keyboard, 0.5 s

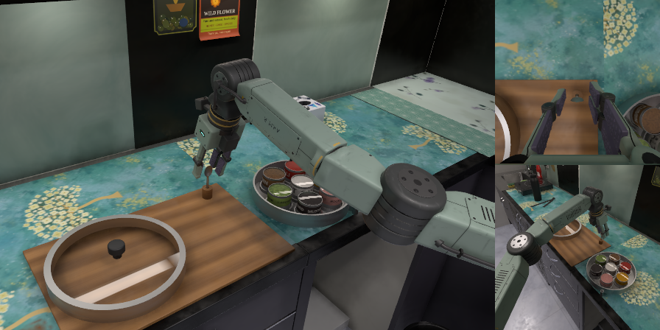R -52 514 836, -20 94 27, 79 0 61, 40. Camera 1440, 4 51 86, 100 -7 0

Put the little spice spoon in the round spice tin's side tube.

> f1 x22
